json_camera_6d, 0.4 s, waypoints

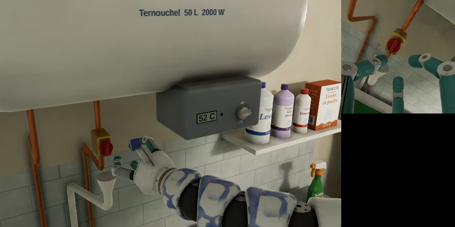R -95 102 724, -60 -19 78, 80 -19 56, 36, tips 0 -26 147, 22 13 146, -22 13 147. Camera 1742, -1 -95 -31
{"arm": {"position": [-0.095, 0.102, 0.724], "rotation": [-0.043, -0.962, -0.269, 0.802, -0.194, 0.564], "gripper": 0.036, "thumb": [0.000, -0.026, 0.147], "index": [0.022, 0.013, 0.146], "middle": [-0.022, 0.013, 0.147]}}

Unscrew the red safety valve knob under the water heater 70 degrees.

{"arm": {"position": [-0.153, 0.092, 0.789], "rotation": [-0.048, -0.965, -0.259, 0.782, -0.198, 0.591], "gripper": 0.035, "thumb": [0.000, -0.026, 0.146], "index": [0.023, 0.013, 0.146], "middle": [-0.023, 0.013, 0.146]}}
